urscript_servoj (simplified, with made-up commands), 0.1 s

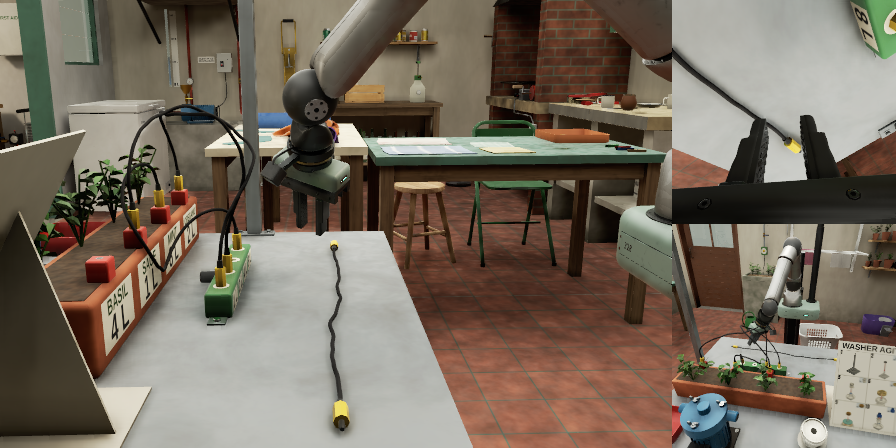R joints -3 44 -12 95 -26 41 -45, 594 -155 79, 1 -43 -90, 85 -47 23, 26. Torso joints 495. Base. Camera 579 821 316, -2 -97 -24, -100 3 -1
servoj([-0.0459, 0.7670, -0.2132, 1.6641, -0.4544, 0.7138, -0.7835])
rq_move(196)
set_torso([0.495])
set_base([0.000, 0.000, 0.0000])

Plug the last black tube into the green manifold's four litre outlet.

servoj([-0.0845, 0.8218, -0.2715, 1.6544, -0.5879, 0.7691, -0.8589])
